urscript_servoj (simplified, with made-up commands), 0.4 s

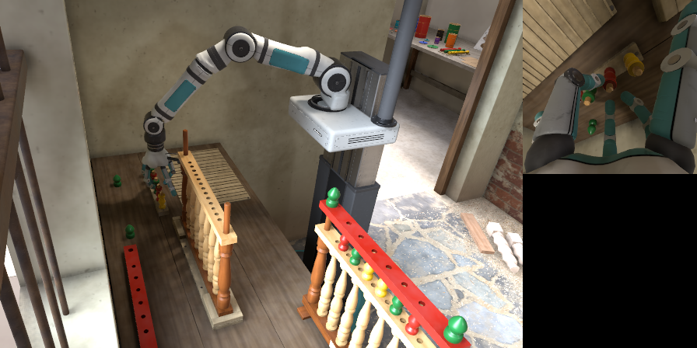R joints 13 66 74 0 40 -13, 675 -138 97, 0 0 -100, 100 1 0, 37, tips 0 -26 146, 112 -37 130, 16 22 146, -15 22 146, -113 -36 129. Torso joints 866. Base. Camera 890 1251 1004, -36 -77 -52, -92 38 7
servoj([0.2235, 1.1546, 1.2868, 0.0034, 0.7031, -0.2313])
rq_move(195)
set_thumb([0.000, -0.026, 0.146])
set_index([0.112, -0.037, 0.130])
set_middle([0.016, 0.022, 0.146])
set_ring([-0.015, 0.022, 0.146])
set_little([-0.113, -0.036, 0.129])
set_torso([0.866])
set_base([0.000, 0.000, 0.0000])

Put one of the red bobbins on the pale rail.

servoj([0.2230, 1.2206, 1.2442, 0.0039, 0.6774, -0.2303])
set_thumb([0.000, -0.027, 0.146])
set_index([0.113, -0.036, 0.129])
set_little([-0.112, -0.036, 0.130])
